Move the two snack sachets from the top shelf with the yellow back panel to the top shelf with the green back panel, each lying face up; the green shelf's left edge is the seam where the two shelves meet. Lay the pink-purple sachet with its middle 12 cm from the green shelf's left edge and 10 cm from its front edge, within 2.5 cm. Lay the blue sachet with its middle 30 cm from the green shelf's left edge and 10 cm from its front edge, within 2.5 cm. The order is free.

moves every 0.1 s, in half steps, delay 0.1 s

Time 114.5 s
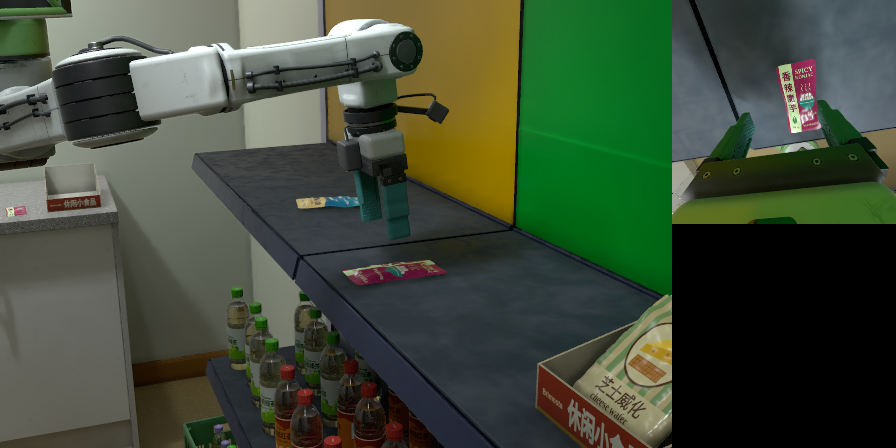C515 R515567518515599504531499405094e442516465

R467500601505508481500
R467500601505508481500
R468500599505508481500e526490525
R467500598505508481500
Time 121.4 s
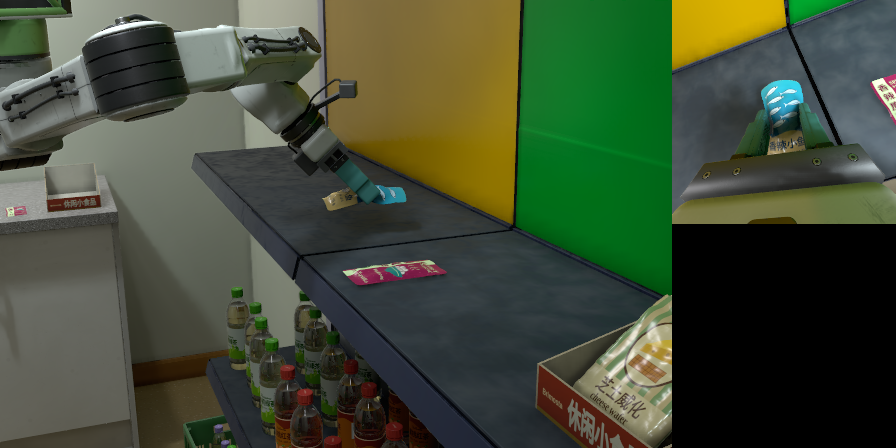C515 R514566553567574511517500401043e447511470

R528496392500494500500
R530498394501494498500
R530498394501494498500
R528500392498494499500
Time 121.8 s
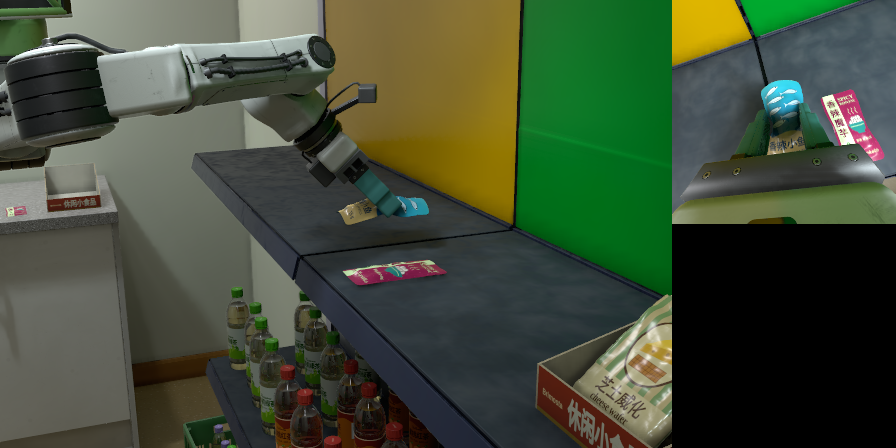C515 R520565531566573515521501402043e431516457

R528502392498492499500
R530502394500492500500
R531500392501494498500
R530500394500494497500
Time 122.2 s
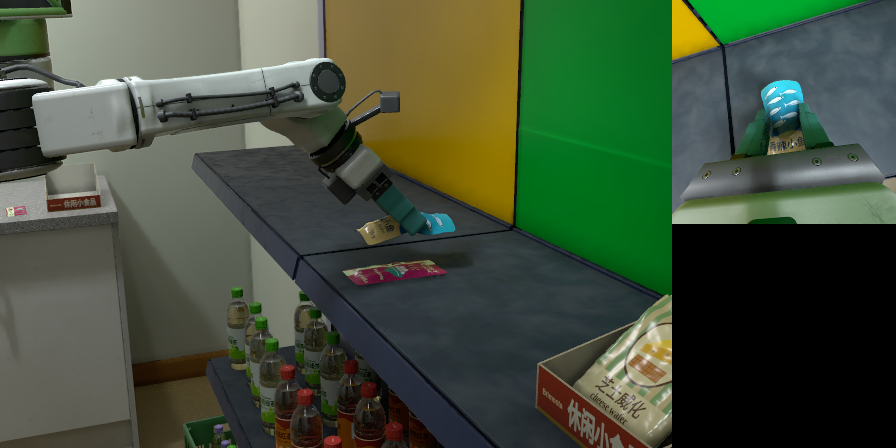C515 R527565505566573519527501404043e419526449

R528502392498494499500
R530502394500494500500
R528504395500494500500
R526516401498494499500
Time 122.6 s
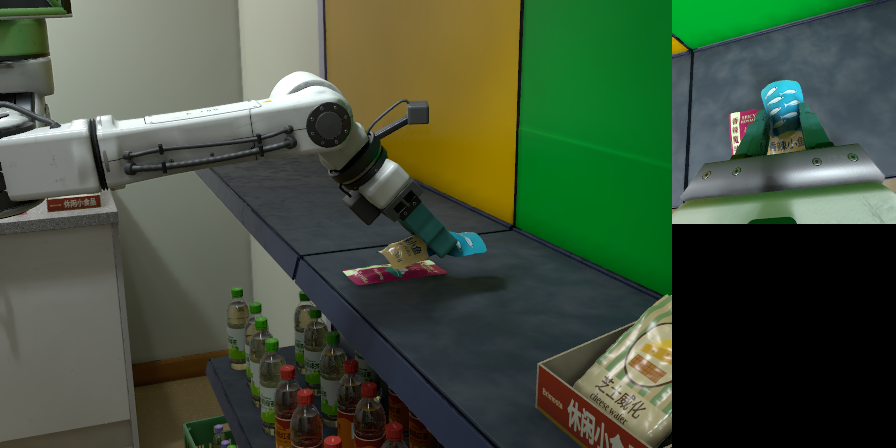C515 R533565485565573521530501405043e416533448

R523532412498494499500
R515544441
R508548471
R503540490
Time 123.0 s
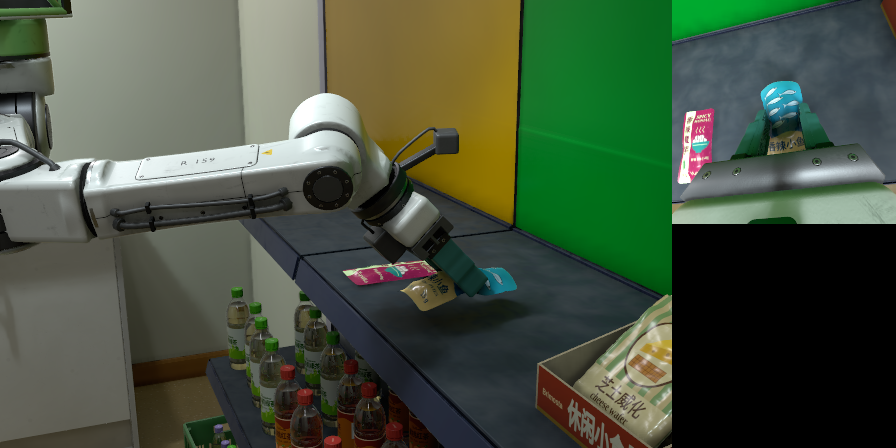C515 R538571467564573524534500406043e418541449

R501528498
R500512500500500500500
hold
hold
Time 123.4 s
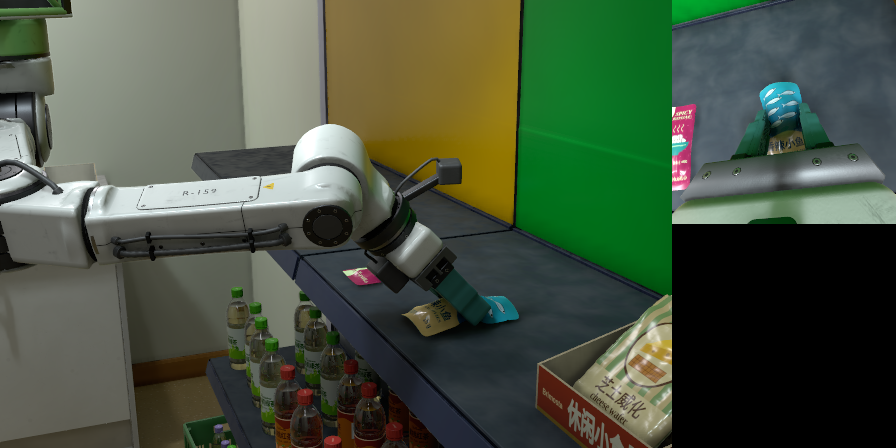C515 R538578466565573524534500406043e418545449

hold
R500502500500500500540
R500502500500500500540
R500502500500500500540
R499500502500500500540
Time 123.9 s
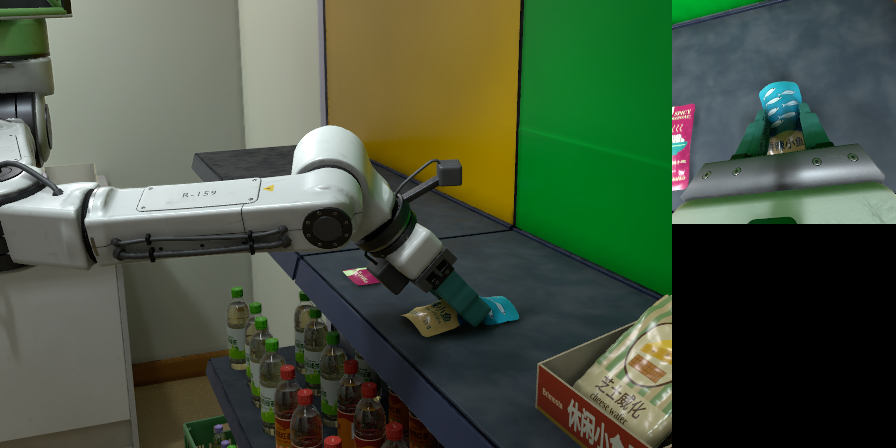C515 R538578466565573524534500406043e418545449

R499500502500500500540
R500498500500500500539
R500488500
R498476499
